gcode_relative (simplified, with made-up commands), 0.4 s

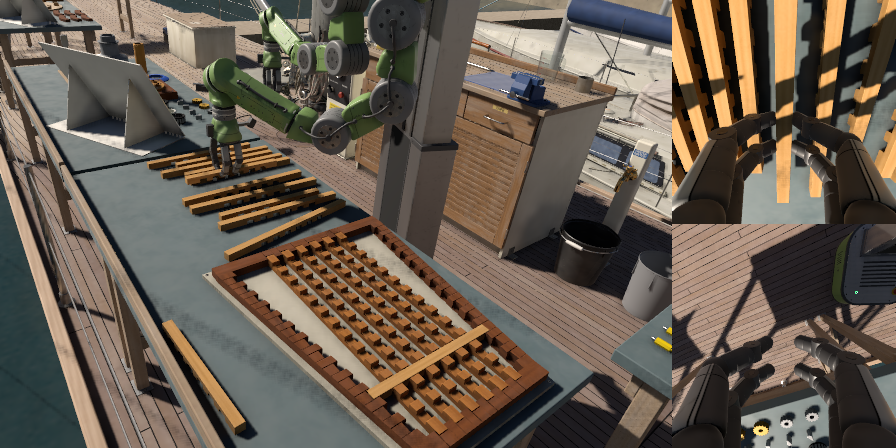R 215 -608 85, 0 0 -100, 0 100 0, 23, tips 18 -19 146, 18 19 146, -18 19 146, -18 -19 146. L 439 -15 46, 0 0 -100, -32 95 0, 11, tips 19 14 145, 18 -14 146, -18 -13 146, -18 14 146. Base. Camera 523 1213 633, -27 -81 -52, -96 28 7

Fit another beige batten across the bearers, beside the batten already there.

T1 G91 G1 X0.0 Y0.0 Z0.0 A0.0 B0.0 C0.0 S22.6
T2 G91 G1 X0.4 Y0.1 Z12.4 A0.0 B0.0 C0.0 S0.0
